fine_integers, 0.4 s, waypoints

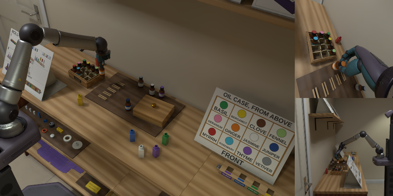R 679 17 165, 0 0 -100, 77 64 0, 14, tips 16 31 124, 24 61 125, 6 59 125, -10 42 56, -22 41 51. Base. Camera -330 -1042 1207, 60 43 -67, 59 -80 2
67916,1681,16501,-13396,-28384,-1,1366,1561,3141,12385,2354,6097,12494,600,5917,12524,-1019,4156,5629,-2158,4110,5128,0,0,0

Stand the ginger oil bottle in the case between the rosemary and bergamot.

67814,12660,18855,-13392,-28376,-29,17,1653,4575,11965,2237,5388,12274,568,5133,12197,-1010,4311,5567,-2140,4176,5060,2,14,0
